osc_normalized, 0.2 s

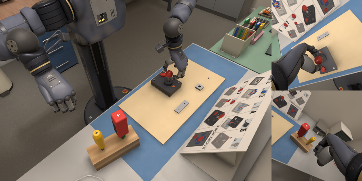R 419 -381 1111, 0 0 -100, 100 0 0, 0, tips 21 44 80, 17 47 124, 7 43 74, -10 40 67, -22 39 60. L 466 66 962, -39 -5 -92, -91 -13 39, 35, tips 15 -22 124, 24 -72 125, 7 -72 126, -10 -40 66, -21 -39 60. Base. Camera 819 -462 1585, -48 42 -77, 70 71 -5

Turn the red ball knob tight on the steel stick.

[0.000, 0.000, 0.000, 0.000, 0.000, 0.000, 0.99, 0.000, 0.000, 0.000, 0.000, 0.000, 0.000, 0.000, 0.000, 0.000, 0.000, 0.000, 0.000, 0.000, 0.000, 0.000, -0.002, 0.010, 0.002, -0.019, 0.036, 0.648, 0.26, 0.000, 0.000, 0.000, 0.000, 0.000, 0.000, 0.000, 0.000, 0.000, 0.000, 0.000, 0.000, 0.000, 0.000, 0.000, 0.000, 0.000, 0.000]
